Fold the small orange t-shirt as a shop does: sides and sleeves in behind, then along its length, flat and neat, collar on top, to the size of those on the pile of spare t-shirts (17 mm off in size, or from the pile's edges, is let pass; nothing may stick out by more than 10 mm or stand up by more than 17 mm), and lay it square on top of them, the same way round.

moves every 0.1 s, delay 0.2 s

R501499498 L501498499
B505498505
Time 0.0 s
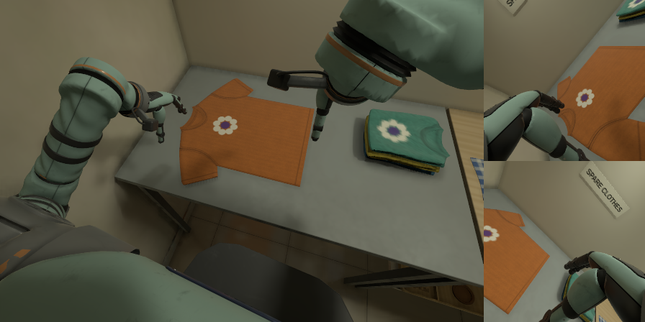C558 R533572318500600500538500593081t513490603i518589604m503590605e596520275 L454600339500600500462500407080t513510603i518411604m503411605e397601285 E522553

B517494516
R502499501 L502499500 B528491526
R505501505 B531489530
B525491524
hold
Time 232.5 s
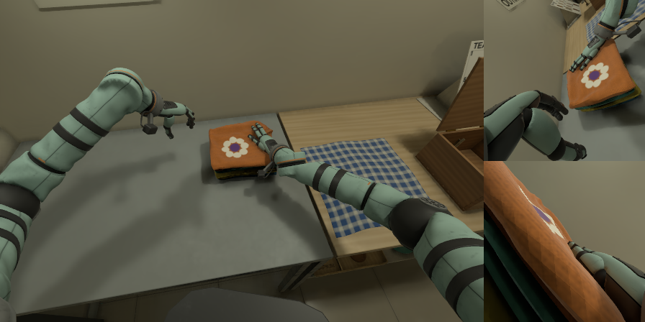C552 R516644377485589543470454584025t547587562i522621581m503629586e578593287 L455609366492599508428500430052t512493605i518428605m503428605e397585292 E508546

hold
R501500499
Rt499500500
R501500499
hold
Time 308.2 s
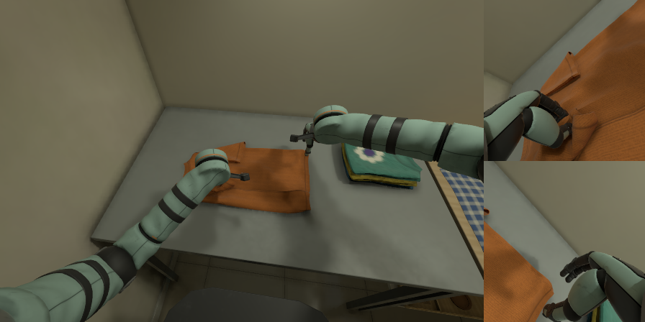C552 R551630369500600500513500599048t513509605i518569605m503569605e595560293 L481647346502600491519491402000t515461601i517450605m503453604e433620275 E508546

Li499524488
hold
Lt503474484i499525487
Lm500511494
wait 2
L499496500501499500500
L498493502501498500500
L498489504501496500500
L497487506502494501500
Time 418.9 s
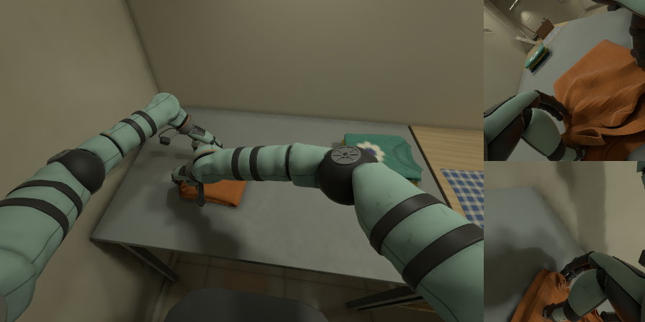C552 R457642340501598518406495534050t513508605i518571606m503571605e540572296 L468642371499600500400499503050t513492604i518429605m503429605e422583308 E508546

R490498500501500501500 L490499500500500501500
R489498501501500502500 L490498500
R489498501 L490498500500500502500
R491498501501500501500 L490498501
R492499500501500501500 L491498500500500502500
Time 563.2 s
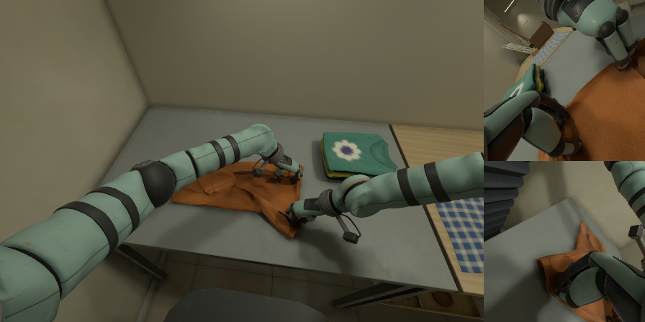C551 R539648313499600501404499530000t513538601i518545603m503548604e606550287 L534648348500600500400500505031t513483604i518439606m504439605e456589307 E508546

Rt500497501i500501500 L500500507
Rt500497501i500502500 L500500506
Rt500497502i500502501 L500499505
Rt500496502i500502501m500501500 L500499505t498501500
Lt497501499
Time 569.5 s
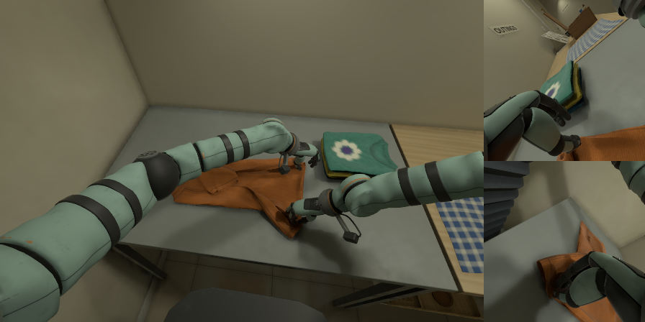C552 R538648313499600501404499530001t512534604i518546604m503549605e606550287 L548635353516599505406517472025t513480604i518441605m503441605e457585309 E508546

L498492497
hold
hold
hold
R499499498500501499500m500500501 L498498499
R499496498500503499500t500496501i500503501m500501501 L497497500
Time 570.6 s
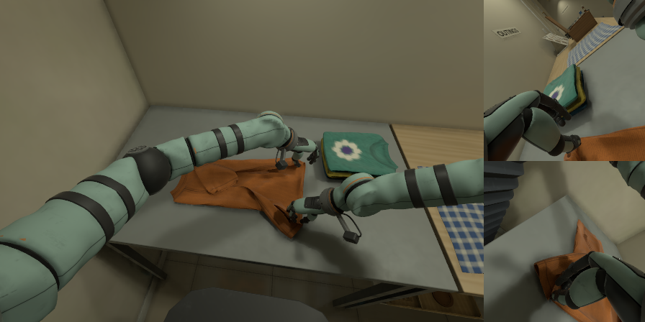C552 R539644312500600500407500536009t512529605i518550606m503550605e612553282 L545631353516599504405516473025t513480604i518441605m503441605e452583310 E508546

R498493497500514500500i500502500 L490495503500502501500
R497494497500515500500 L490495504500502501500
R497494497500515500500t501499500i500502500m500501500 L490495504500502501500
R496494497501515500500i500501500m500501500 L490495504500502501500
R496495496501515500500t500499500i500501500m500502500 L490496503
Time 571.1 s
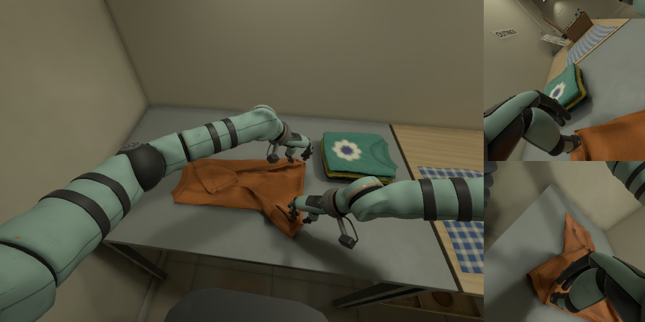C552 R538640311501600499417501556014t512526604i518553605m503553605e617561275 L540629355514599503404514477025t513480604i518441605m503441605e450582311 E508546

R495495496500516500500t500499500 L490496503500501501500
R495496496500516500500t500498500i500501500 L489496504500502501500
R495496496501515500500 L489496504500502501500
R494496496501515500500i500501500m500501500 L490497504500502501500
R495497496500515500500t500499500i500501500 L490497504500502501500e498495503
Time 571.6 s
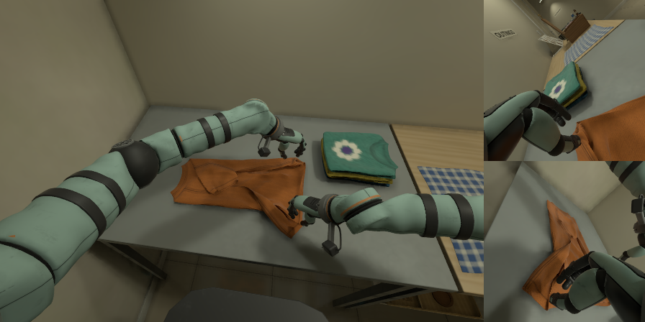C552 R536638310500600499438501578017t513524604i518554605m503554605e618570271 L535627358512599503403513480025t513480604i518441605m503441605e447581312 E508546

R495497496500515500500t500499500i500501500m500501500 L490497504500502501500
R495498496500515499500i500501500 L489497504500501502500
R495498497501515499500t500499500i500501500m500501500 L490497503500501502500
R496498497501515500500 L490497503500502501500
R496498497500515500500t500499500i500501500e489511505 L490497504499502501500
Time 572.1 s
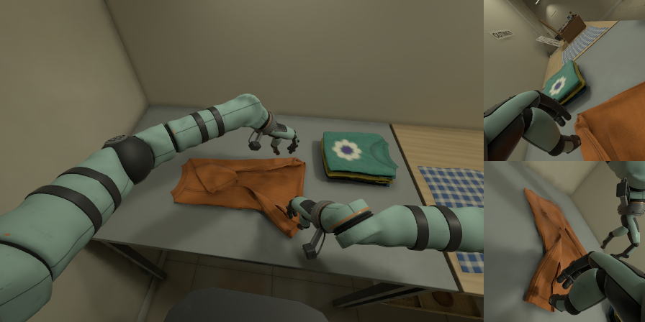C552 R534636308500600500463501593020t513523604i518555605m503556605e614578272 L530626360510599502402510483025t513480604i518441605m503441605e445579313 E508546

R496499496500515500500 L490498504499501502500
R496500497500515499500m500501500 L490498504500501502500
R496500497500515499500 L490498503500502502500
R496500498500515500500t500499500 L490497503
R496500498501515500500 L490497504500501501500
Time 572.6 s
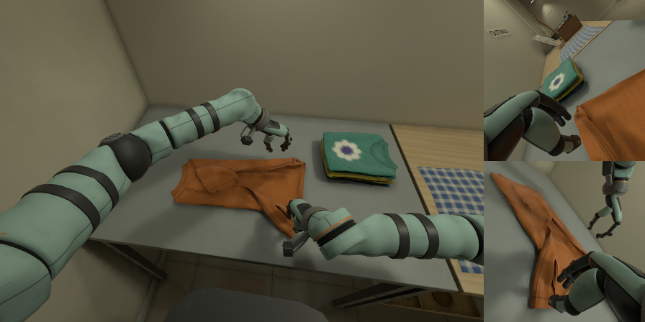C552 R532637307500600499491501600022t513522604i518556606m503557605e607586274 L525626363507600501401507486025t513480604i518441605m503441605e444578314 E508546

R496500497501515499500i500501500 L490498504500502502500
R496500497500516499500e483515503 L490498503500502502500
R496501498500515500500 L490498503
R496501498500515500500 L490498504500501502500
R497501498500515499500t500499500m500501500 L490498504500502502500
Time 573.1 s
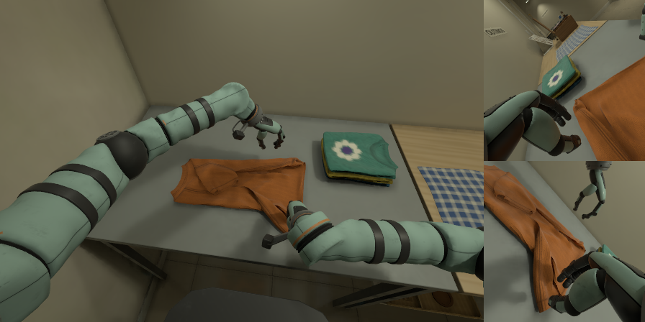C552 R530637306500600500520500598023t512522604i518557606m503557606e599595274 L519626366504600501401504489025t513480604i518441605m503441605e442577314 E508546

R497502498500515499500 L490498503
R497502498501514500500 L491498503500501501500
R497502498501511500500 L492498503500501502500
R498501498500509500500e486517489 L494498502
R498500498500507500500e487518487 L496498501500501501500
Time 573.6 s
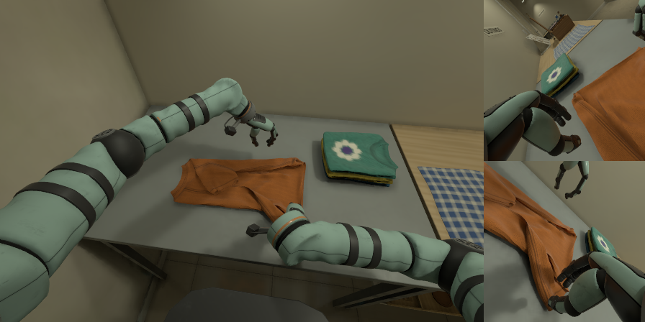C552 R529639306500600500546500589024t512521604i518557606m503558606e590605271 L514625368502600500400502491025t513480604i518441605m503441605e442576314 E508546

R499500499501504499500
R500499499501502499500e494507494 L499498499
R500498499500501500500
R500499498
hold
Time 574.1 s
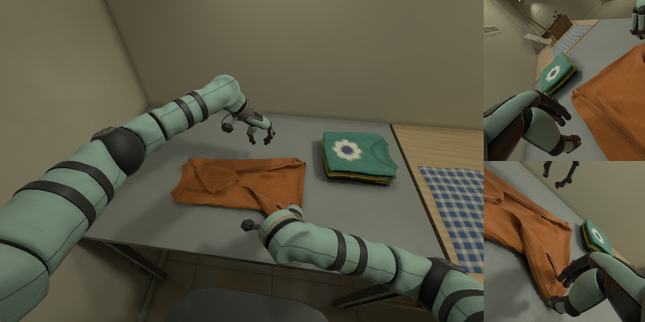C552 R529640306500600500554500584024t512521604i518557606m503558606e586611265 L513625369500600500400500492025t513480604i518441605m503441605e442575314 E508546

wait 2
R500498499
R500497500
hold
R500498499
hold
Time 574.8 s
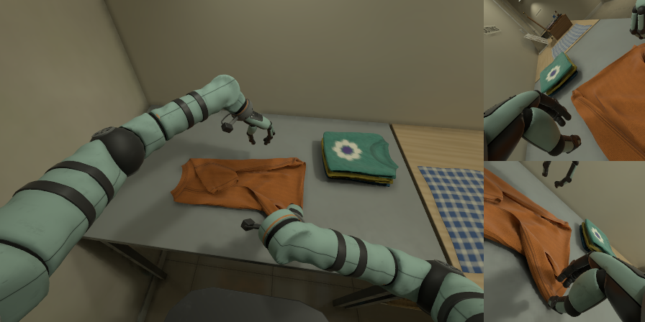C552 R529639306500600500554500584024t512521604i518557606m503558606e586611265 L513625369500600500400500492025t513480604i518441605m503441605e442575314 E508546

hold
R500500498500499500500
R500502498500498500500e504497502
R500504499500497500500e505496502
R499507499500496500500e506494504
R499508498500496500500e508491506
R500508498501495500500
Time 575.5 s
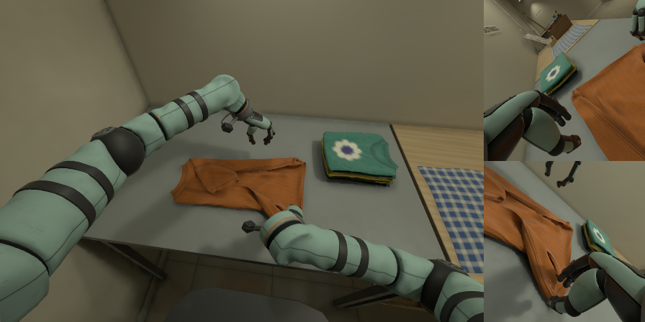C552 R529642306500600500551500586024t512521604i518557606m503558606e588610266 L513625369500600500400500492025t513480604i518441605m503441605e442575314 E508546

R500507499501495501500
R500506499500496501500
R499503498
R499502498500499500500
R500500499500499500500
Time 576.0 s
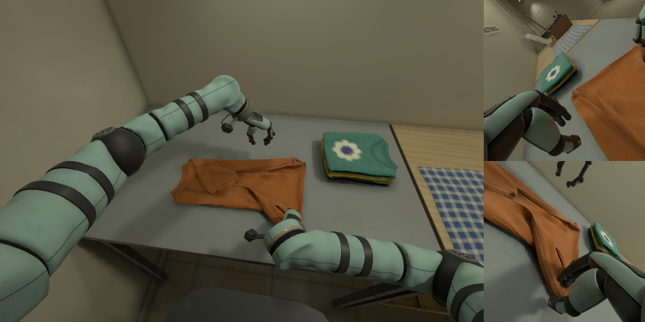C552 R529647305500600500544500590024t512521604i518557606m503558606e591606269 L513625369500600500400500492025t513480604i518441605m503441605e442575314 E508546

hold
hold
hold
R499499499
R499500499
R500501499
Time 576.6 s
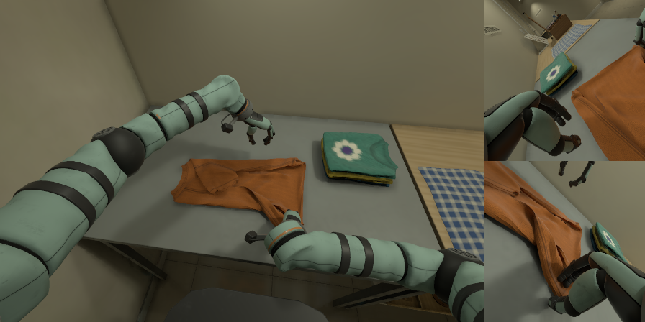C552 R528647305500600500543500590024t512521604i518557606m503558606e591606269 L513625369500600500400500492025t513480604i518441605m503441605e442575314 E508546

R500501499
R500501499
hold
Ri500501500
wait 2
Rt501503500i500499500m500499500
Rt501510498i500494499m500497499
Rt500502500i500498500m500499500
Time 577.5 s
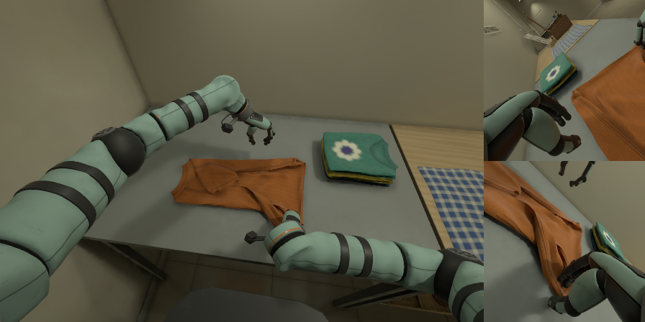C552 R529648306500600501543499590024t512521604i518557605m503557605e591606269 L513625369500600500400500492025t513480604i518441605m503441605e443575315 E508546

Rt501511497i500493498m500496499
Rt500498501i500500501m500499501
Rt500505499i500497499m500499500
Rt501513495i499491497m500496499
Rt502521492i499486495m500493498
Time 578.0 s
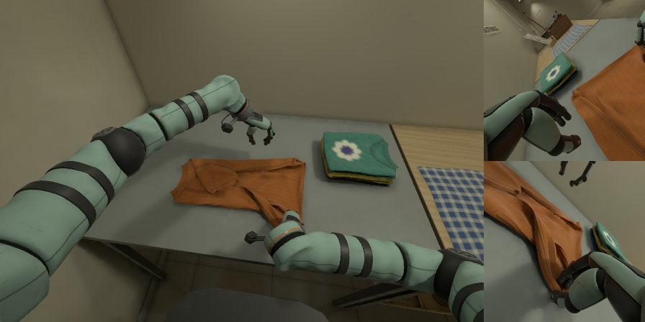C552 R529648306500600501543499590012t513528604i518552605m503554605e591606269 L513625369500600500400500492025t513480604i518441605m503441605e443575314 E508546

Rt503524489i499484494m500491497
R500500499
Rt502515493i500488496
Rt501510496i500491497m500498500
Rt501509496
Rt501507497i499492497
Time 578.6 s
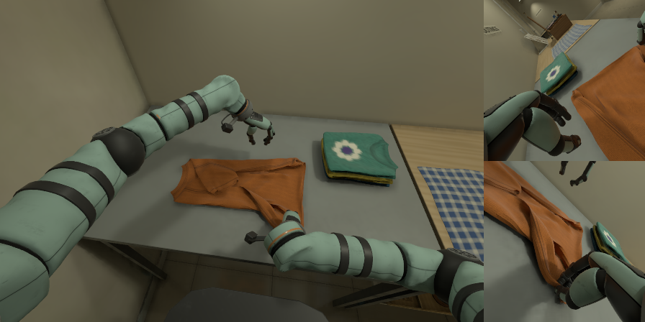C551 R529648306500600500543500590000t513537601i518547604m503547603e592606269 L513625369500600500400500492025t513480604i518441605m503441605e443575315 E508546

Rt502515493i499487495m501496499
Rt503519490i499484493m501495498
Rt504525485i499480490m501493497
R500499498t504527483i499479489m500492496
Rt504527483
R499500499t504527483i498478488m500492496
hold
Rt505526484m501492497
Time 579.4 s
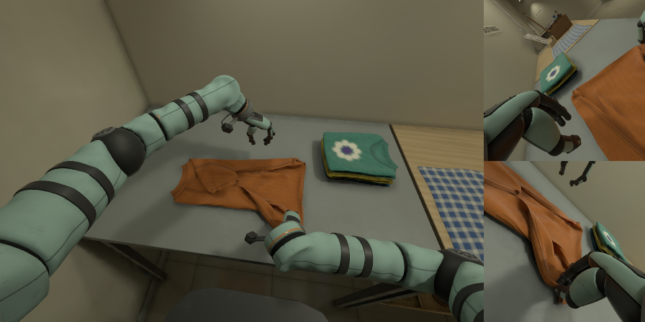C552 R529648306500600500543500590000t513539601i518546604m503544603e591606269 L513625369500600500400500492025t513480604i518441605m503441605e443575315 E508546

R500500499
Ri497477488
Rt505525484m501491496
Rt505526483i497476487
hold
Ri497476487
Rm503492496
R500499499
